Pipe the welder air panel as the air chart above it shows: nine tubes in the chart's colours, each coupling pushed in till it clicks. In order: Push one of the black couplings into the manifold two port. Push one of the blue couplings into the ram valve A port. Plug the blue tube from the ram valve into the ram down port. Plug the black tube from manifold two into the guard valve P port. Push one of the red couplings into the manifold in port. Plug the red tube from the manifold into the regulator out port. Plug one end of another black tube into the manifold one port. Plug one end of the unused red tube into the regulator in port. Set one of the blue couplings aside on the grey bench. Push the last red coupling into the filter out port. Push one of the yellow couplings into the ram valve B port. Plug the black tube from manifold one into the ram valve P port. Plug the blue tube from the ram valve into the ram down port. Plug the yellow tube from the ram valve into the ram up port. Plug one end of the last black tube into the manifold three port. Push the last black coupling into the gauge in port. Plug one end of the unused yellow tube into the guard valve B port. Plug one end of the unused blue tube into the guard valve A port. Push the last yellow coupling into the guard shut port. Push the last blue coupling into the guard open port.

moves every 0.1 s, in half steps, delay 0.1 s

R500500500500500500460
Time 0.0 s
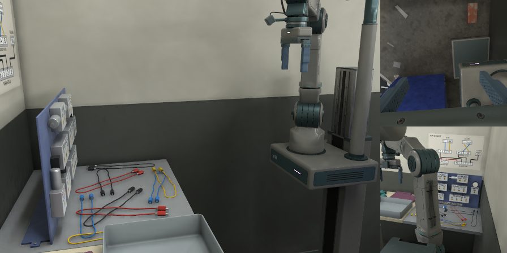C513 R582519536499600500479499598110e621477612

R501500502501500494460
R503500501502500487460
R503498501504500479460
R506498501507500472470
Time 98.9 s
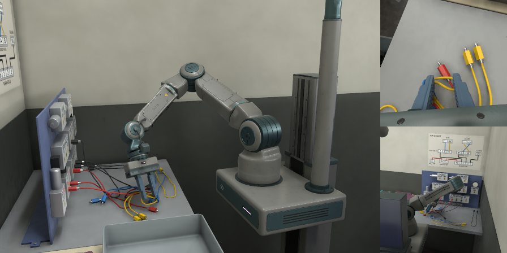C513 R465624528528587459417500444028e503530607

R491468515
R487458520
R485452521e520488509
R484442524
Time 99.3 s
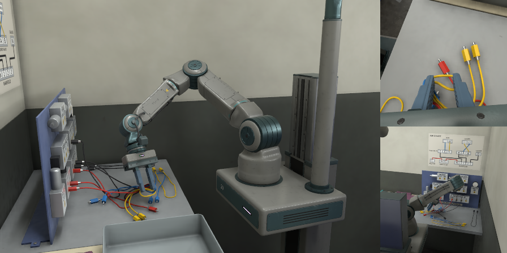C513 R463617532528587459417500445028e505528607

R484432527e525492513
R481426526e523502519
R482428528
R486438523
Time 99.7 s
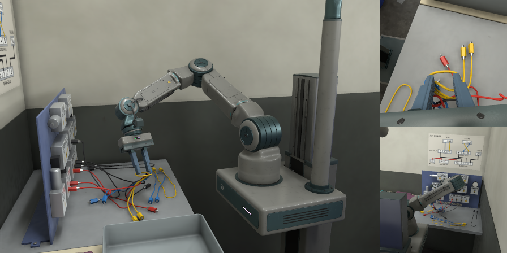C513 R459603537527587459417500445028e510526610

R489452516e510498505
R494474509e504510510
Re500506504
hold
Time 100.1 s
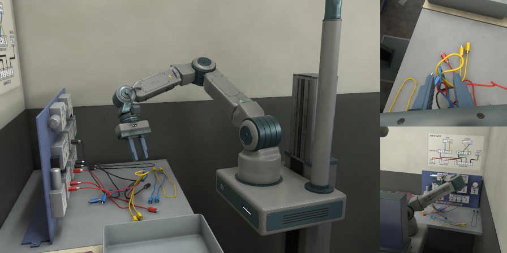C513 R457594541527587459417500445028e513525611

hold
hold
hold
hold
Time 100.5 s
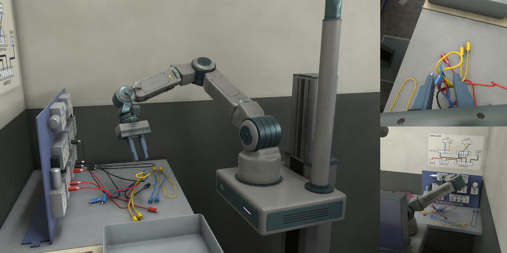C513 R457595540528587459417500445028e513525611

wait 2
R515478505
R531452509e536490516
R550430512e551492525
R558418514e560484522
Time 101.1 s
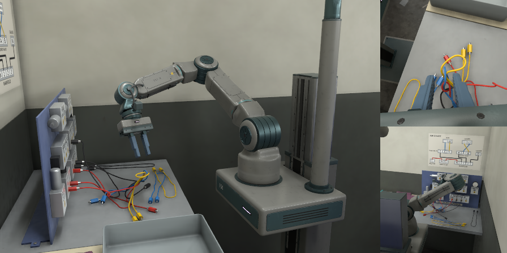C513 R460590541528587459417500445028e517524612

R561412514e561490523
R560412513e558492521
R551428513
R539446509499498498500
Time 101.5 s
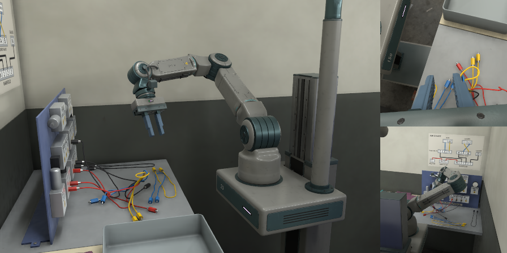C513 R472572544527587459416500445028e530521617

R521470504
hold
hold
hold
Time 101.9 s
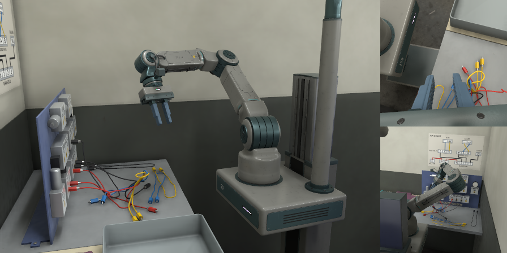C513 R478564545528587459417500444028e535519617

hold
hold
R497506499504500502500
R496512498509498504500
R492518495513496506500
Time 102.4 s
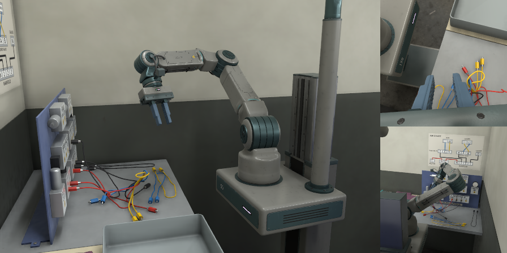C513 R477565545527587460417500444028e535518617

R488522496519496507500
R486528500522494510500
R486532500526492512500e489462462
R480534503530490514500e489456455
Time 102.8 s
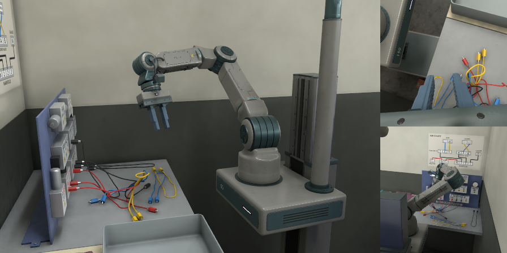C513 R475570545524593472419504442028e532514613

R476536503532486518500e486454447
R470538509533480519500e487454445
R465542515534472521500e489450436
R460546522533462522500e491450433
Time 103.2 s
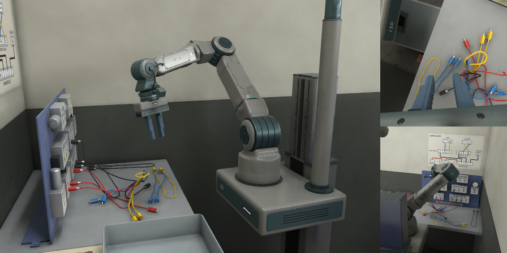C513 R470577546514599497425509435028e529505602

R453548531533448522500e497450427
R449546543531436521500e502450423
R449538550533428515500e509452419
R451524558535424511500e514454416
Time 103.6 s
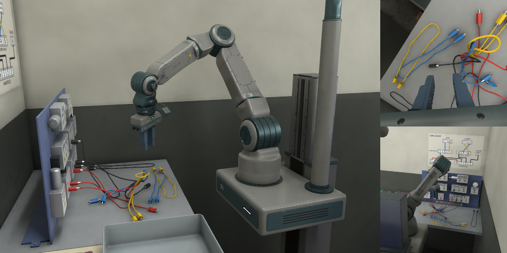C513 R460588552496597522451517414028e527494587

R455510561539418509500e523454415
R462496561543414504500e531456413
R469482559547412499500e539462410
R475468555549410496500e548466410
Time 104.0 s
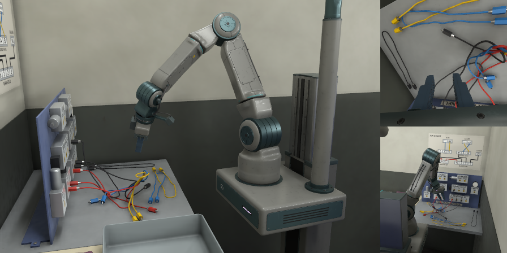C513 R451590565472588539504542409028e531485570

R484456547551410492500e556470411
R487452525550406490500e557476418
R480464475540396489500e550484436
R471492403524390490500e527492464
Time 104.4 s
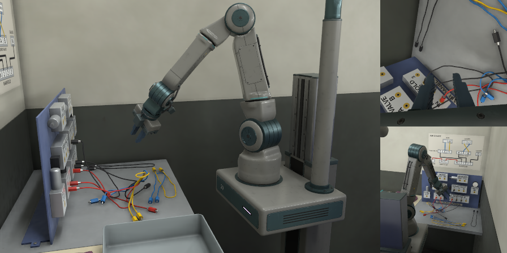C513 R447582574449575542557567452028e542479551

R471522332504388491500e496500490
R486540288490388487500e473504505
R505534311492398486500e463506509
R514520386504414491500e472506508
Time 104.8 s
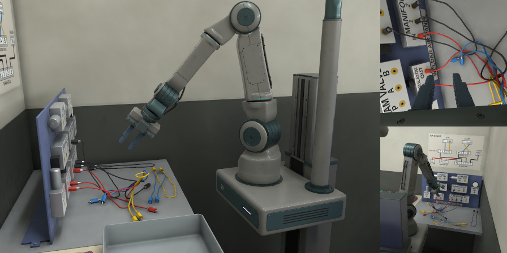C513 R442585543436577498576564516028e542478547

R512506462517428497500
R513502506528432499500
R521498522533432501500
R534496528535430500500
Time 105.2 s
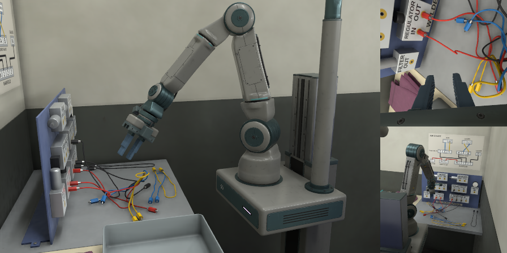C513 R445587530449582474556555563028e539479548

R545492531538426497500
R553490533540424496500
R558488537537426496500
R559486541535432492500
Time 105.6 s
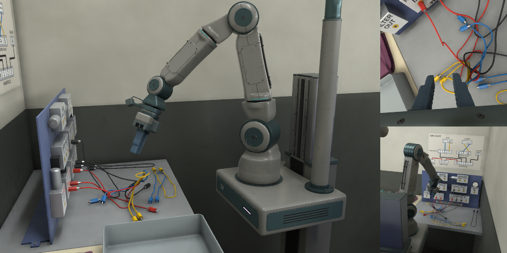C513 R455586536465590474512531594028e543478547

R557484542531438490500
R551484541529444489500
R549484541524452490500
R542486538521460489500
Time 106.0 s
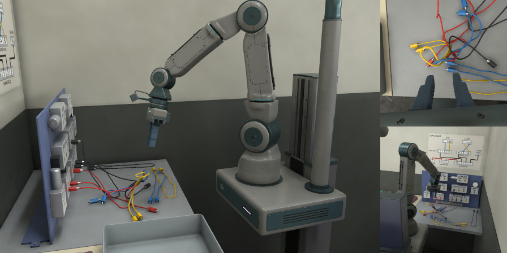C513 R467583545482597484467509594028e550477543

R534488533517466489500
R527488528513474490500e513500502
R521490522509482492500e510500505
R515494512507488496500
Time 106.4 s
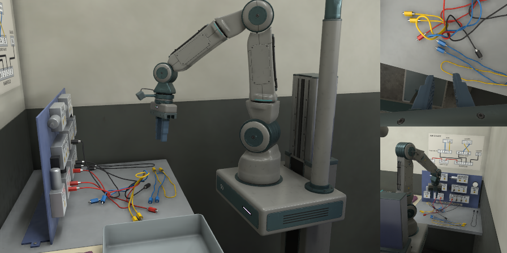C513 R475580552492599493445501583028e554477542

R506498506
R501500502502498499500
hold
hold
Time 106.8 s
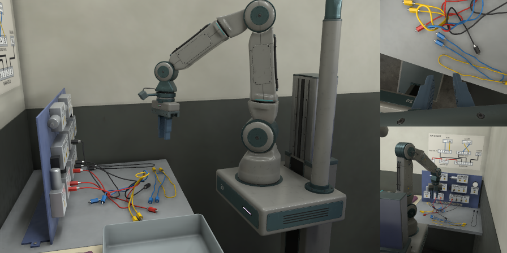C513 R477579554494600496440500580028e555477542

hold
R477508493498488501496
R451516486498474501500
R425526478498460501500
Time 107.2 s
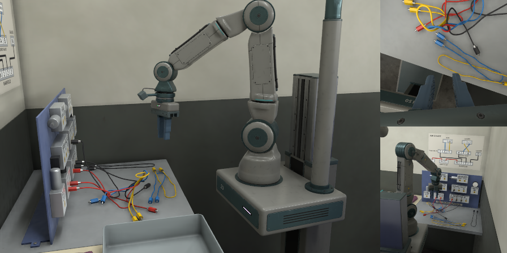C513 R475579554494600495437500578024e553477543

R409532474498450504500
R402534471498446504500
R401536472497446502500
R403538473497448502500
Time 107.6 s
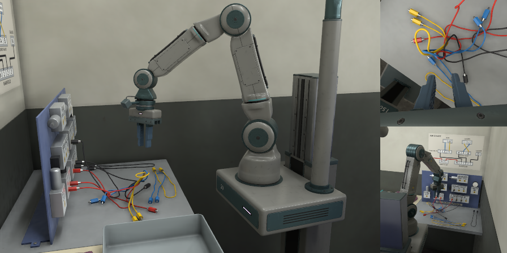C513 R457586549495600492415500552024e533481548

R409542474497450502500
R421552476497458502500
R434566480497468502500
R451576486498480504500
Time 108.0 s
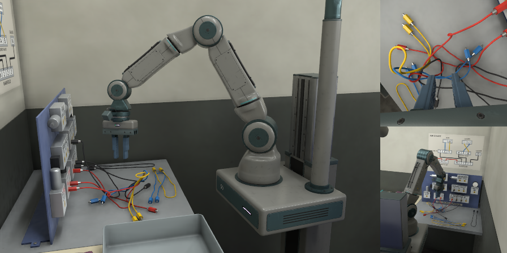C513 R438595543499599489402501519024e512490553

R467580492499488503500
R481572495
R487558498
R496532500
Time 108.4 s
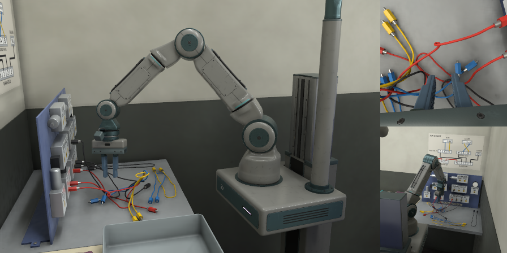C513 R430611541499599488400500508024e499499555

R500510500
hold
hold
R497518502
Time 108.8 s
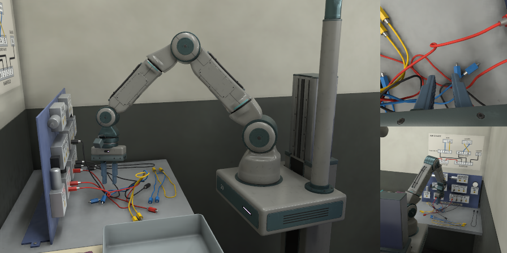C513 R429615541499599488400500508024e496501555

R493536504502500499500
R485550507
R480550510503502501500
R480540513
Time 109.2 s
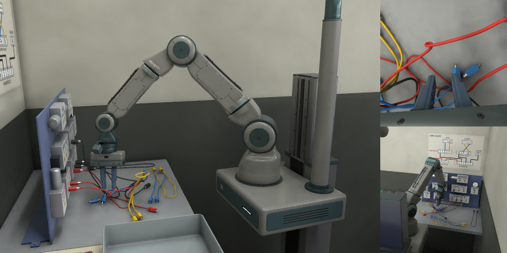C513 R427622542500599488400500508024e492505555

R479530511
R484524508
R493522504
R500514500
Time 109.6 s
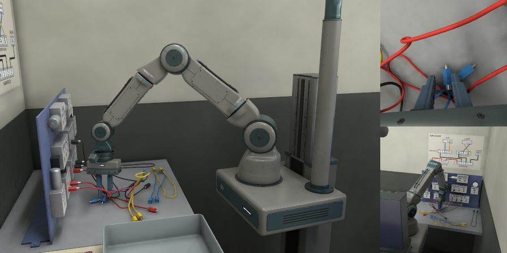C513 R423629544499599489400500509024e487511556

hold
hold
hold
R500500500500500500476
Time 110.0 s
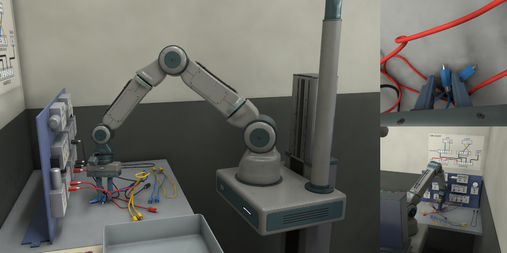C513 R423631544499599489400500509024e486512556

hold
hold
hold
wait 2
R504488500
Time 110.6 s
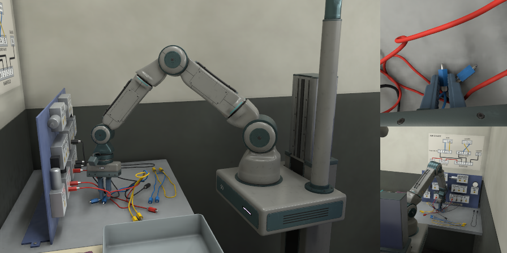C513 R423631544499599489400500509013e486512556

R513470499
R524448504500516500500
R534430517500542500500
R535428530499562498500
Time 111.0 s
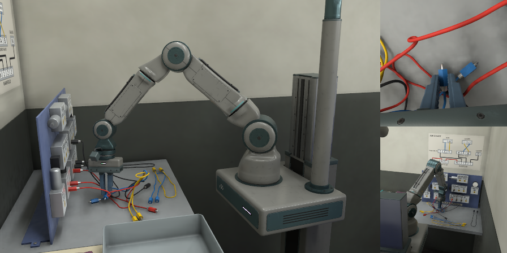C513 R426625544498599489401500513013e491507556

R533440538497572499500
R525464544494576501500
R517484546493578504500
R510498550494578506500
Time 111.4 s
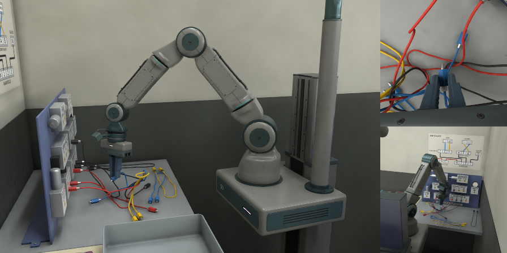C513 R432613552492599489420500560013e502496554

R505502551495576508500
R505504551495576508500
R508506551496578509500
R508506551499578510500
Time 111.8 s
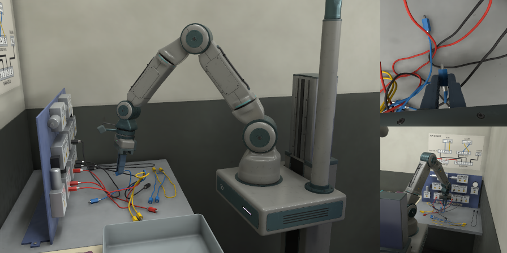C513 R434613562481598493466500594013e506494553

R507504550501576509500
R507508550501576509500
R505514551503578508500
R503524547504578507500
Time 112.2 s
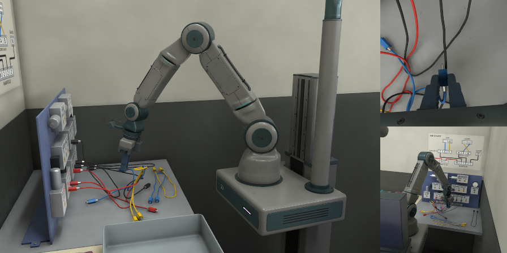C513 R436614573473596506522500597013e506493548

R500538542504578502500
R499550540503576501500
R498554539503574501500
R497552530501558502500
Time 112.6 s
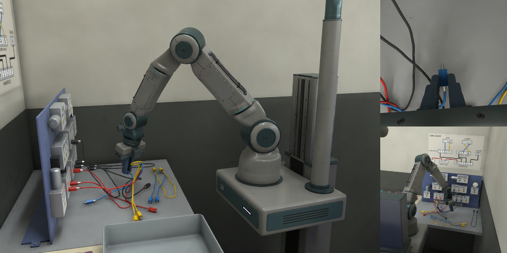C513 R436622583479595522572500569013e496500536

R500548514500530500500
R501534506500512500500
R501516502
hold
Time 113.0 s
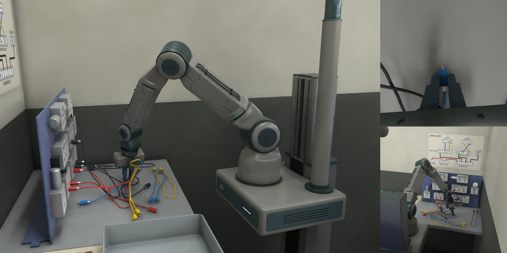C513 R436631587486595527589500547013e487510531

hold
R502480503
R507456503
R521442504
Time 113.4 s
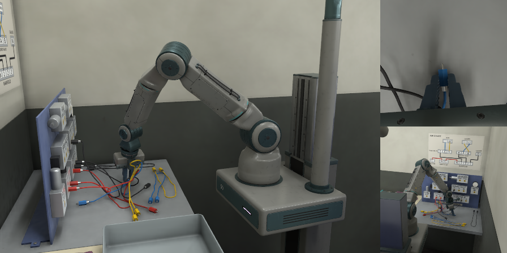C513 R436630587486595528589500546013e488509531

R537442503500502500500
R555454501500506500500
R573468500500510500500
R582476499500512500500
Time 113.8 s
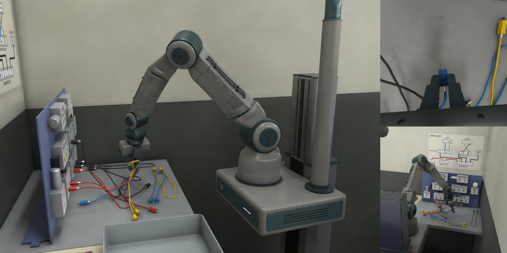C513 R444619587486595527590500545013e497501529

R583476498502510499500
R583476498502510499500
R583478498499510498500
R579482503499512498500
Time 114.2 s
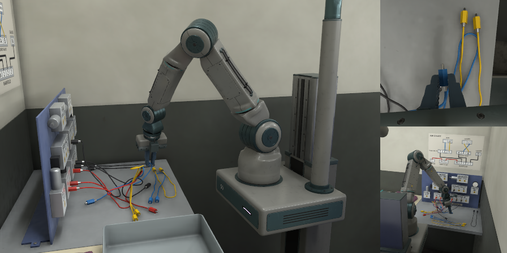C513 R461614587488595529593501537013e509492527

R566488511500514500500
R517508524502516499500
R467528537501514497500
R437540543501512497500
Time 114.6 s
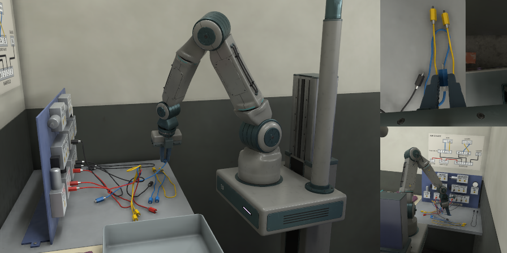C513 R474612589491595530596501528013e514489528

R436540544500512500500
R438538541499512503500
R437540539499512503500
R448542530500510500500
